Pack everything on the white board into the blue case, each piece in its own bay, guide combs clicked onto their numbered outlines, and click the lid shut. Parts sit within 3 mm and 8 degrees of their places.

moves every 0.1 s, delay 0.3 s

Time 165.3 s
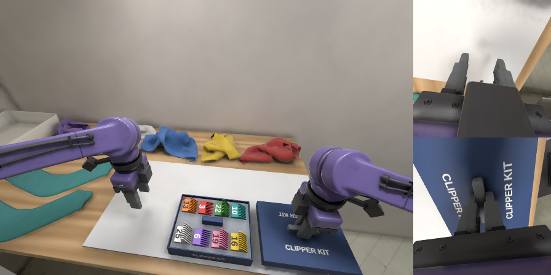C536 R561615309500600500489500401013e632568264 L455611329500600500489500401043e392549274

R464485517e478474534
R448493525e466472548
R435498531
R427501534
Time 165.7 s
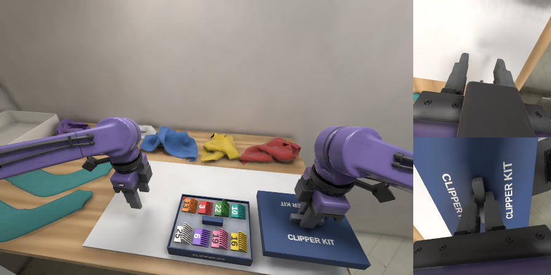C536 R560604310500600500489500401013e629562267 L455611329500600500489500401043e392549274

R424502536
R425503534e436486548
R431504532e438494541
R444504526
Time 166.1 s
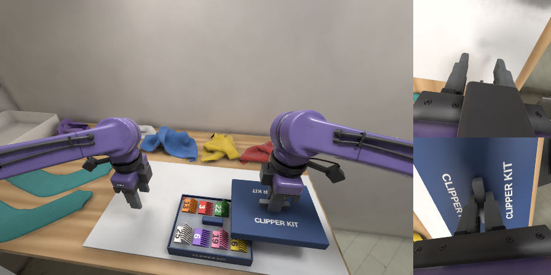C536 R540601320501600499489499401013e615552284 L455611329500600500489500401043e392549274

R462503518
R479502510
hold
hold
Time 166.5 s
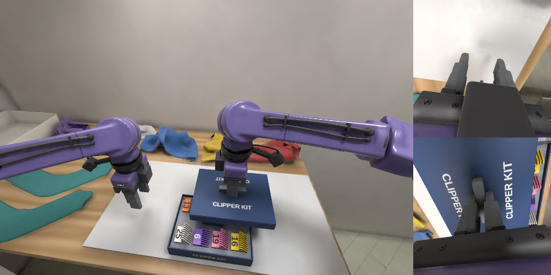C536 R516602330501600499489499401013e594548298 L455611329500600500489500401043e392549274

hold
R500499500
hold
hold
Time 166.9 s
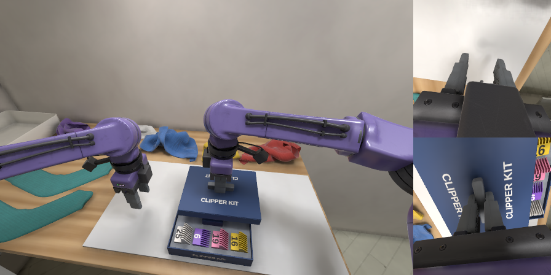C536 R511603333500600500489500401013e588548301 L455611329500600500489500401043e392549274

R499499497
R497500492
R493500482
R490500472
R489500466e499493497
R488501464e498494498
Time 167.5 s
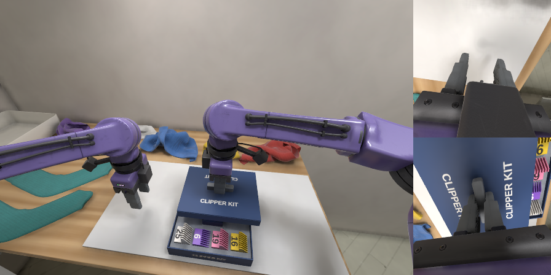C536 R510603331500600500489500401013e588547301 L455611329500600500489500401043e392549274

R491503471
R494504481500500499500
R497507490501500498500
R499510496503500497500
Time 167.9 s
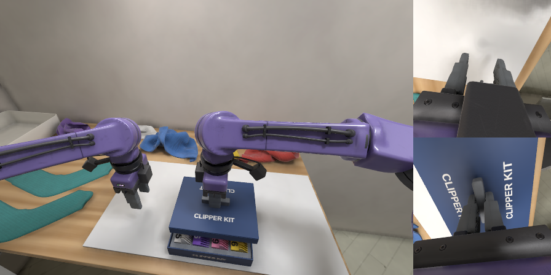C536 R507603320500600500489500401013e588545300 L455611329500600500489500401043e392549274

R500511499
R500510500502500498500
R500509500
R500507500
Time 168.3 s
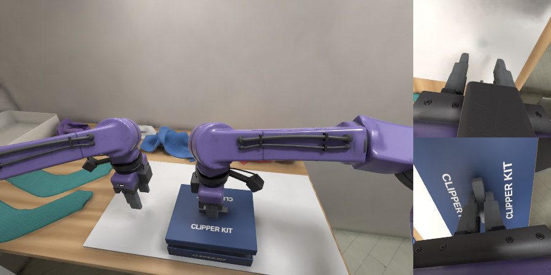C536 R506606317502600502489502401013e587544300 L455611329500600500489500401043e392549274

R499505499
R497502497
R497501497
R498501499500500501500
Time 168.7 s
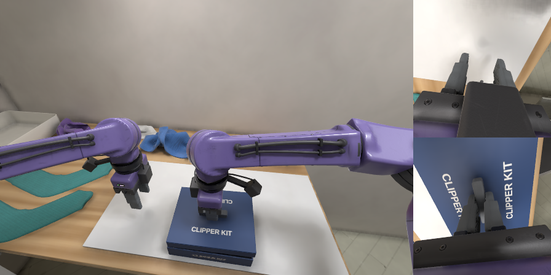C536 R506609317504600503489503401013e586545300 L455611329500600500489500401043e392549274

R500502500498500502500
R502504501497500504500
R502506501497500503500
R502508501e505511503
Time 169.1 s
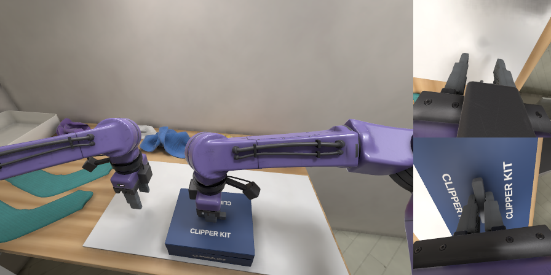C536 R505610316503600503489503401013e585545300 L455611329500600500489500401043e392549274

R501510501
R501513501
R501514500
R501513500
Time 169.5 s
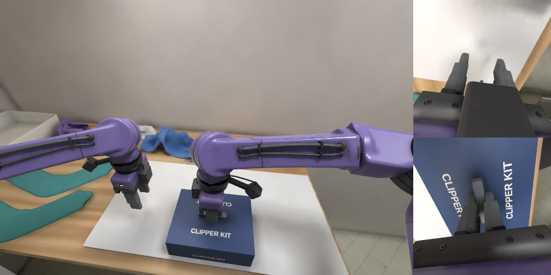C536 R505611317500600500489500401013e587547301 L455611329500600500489500401043e392549274

R501506500
R501501500
R501499500
hold
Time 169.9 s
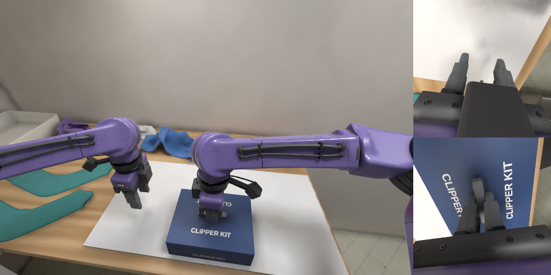C536 R505611317500600501489501401014e587548302 L455611329500600500489500401043e392549275

hold
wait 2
R501500500500500499526
hold
hold
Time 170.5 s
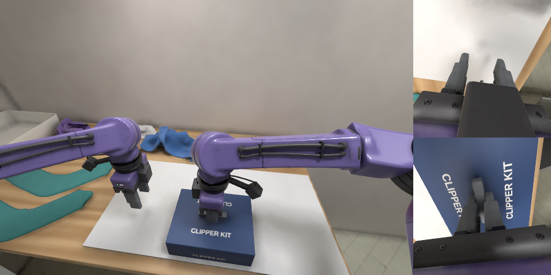C536 R505611316500600500489500401013e588547301 L455611329500600500489500401043e392549274

hold
R500498500
R500495500
R500490500
R500485500
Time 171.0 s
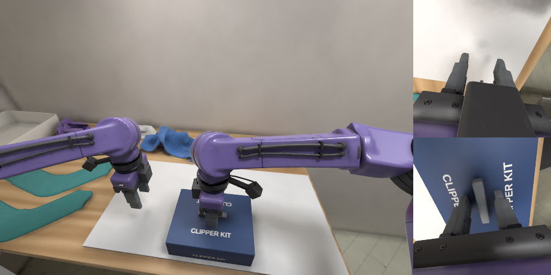C536 R506611316500600500489500401039e587547301 L455611329500600500489500401043e392549274

R500476500
R500466500e500487493
R500461500e500486492
R500463499
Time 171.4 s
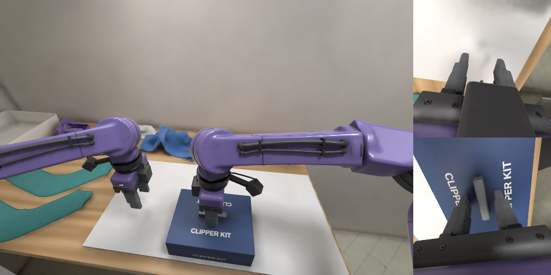C536 R506608317501600500489500401039e587546300 L455611329500600500489500401043e392549274

R500471499
R500480500
R500488500
hold
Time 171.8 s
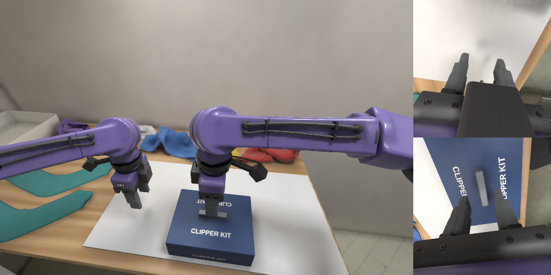C536 R506597317500600500489500401039e587541298 L455611329500600500489500401043e392549274

R500498500
hold
hold
hold
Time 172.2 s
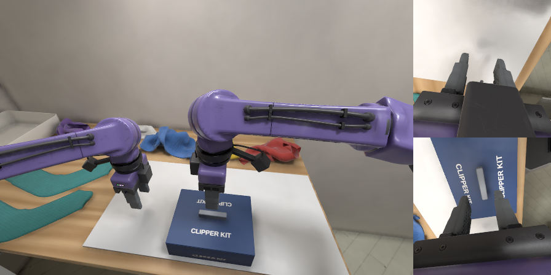C536 R506591317501600500489500401039e587539296 L455611329500600500489500401043e392549274

hold
hold
hold
hold
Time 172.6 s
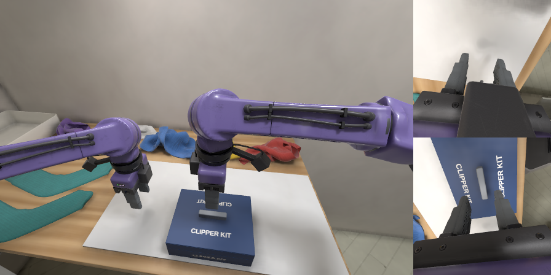C536 R506591317501600500489500401039e587538296 L455611329500600500489500401043e392549274

hold
hold
hold
hold
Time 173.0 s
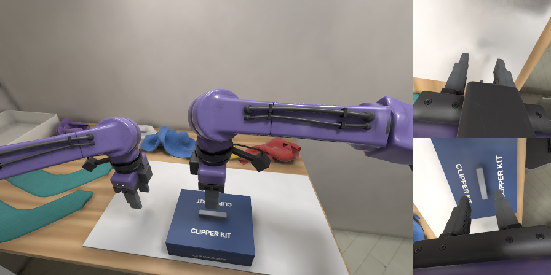C536 R506591317501600500489500401039e587538296 L455611329500600500489500401043e392549274

done
